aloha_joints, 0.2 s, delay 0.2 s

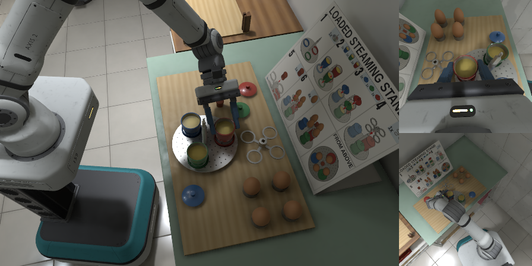R joints -25 41 108 117 -61 143, 583 56 82, 26 -74 -62, -94 -34 1, 57. Torso joints 489. Camera 581 -386 770, -8 52 -85, 100 9 -4
[-0.444, 0.710, 1.884, 2.037, -1.061, 2.499, 0.52, 0.489]

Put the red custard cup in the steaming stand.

[-0.446, 0.747, 1.872, 2.033, -1.056, 2.511, 0.45, 0.489]
